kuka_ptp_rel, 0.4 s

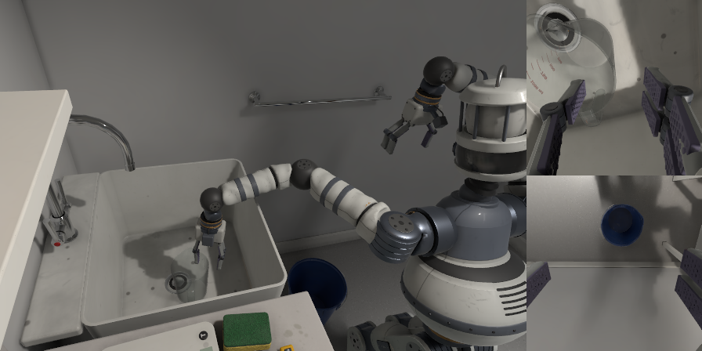R joints 161 2 94 77 -42 -104 83, 277 47 1093, 0 0 -100, 0 100 0, 120. L joints 113 19 -76 76 79 -72 67, 289 624 728, -11 8 -99, -35 -94 -3, 59. Torso joints 386. Camera -363 721 1587, 74 -28 -62, -29 -95 9

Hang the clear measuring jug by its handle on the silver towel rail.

R: PTP_REL {A1 0.01, A2 0.05, A3 0.01, A4 0.06, A5 0.01, A6 0.01, A7 0.01}
L: PTP_REL {A1 -3.54, A2 1.91, A3 5.17, A4 -2.02, A5 2.39, A6 4.49, A7 -0.90}
L: GRIP(58.6)
